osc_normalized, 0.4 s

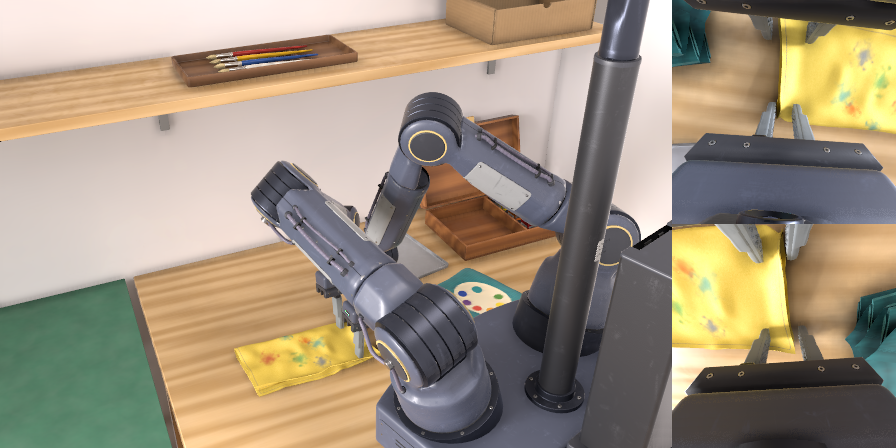R 375 25 13, 1 4 -100, -20 -98 -4, 41. L 473 6 15, -21 9 -97, 21 98 5, 23. Base. Camera -443 748 962, 68 -53 -51, -63 -78 -2

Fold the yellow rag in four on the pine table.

[0.014, 0.064, 0.003, -0.003, 0.002, 0.000, 1.00, 0.001, 0.001, 0.000, -0.003, 0.000, 0.000, 0.88, 0.000, 0.000, 0.000]
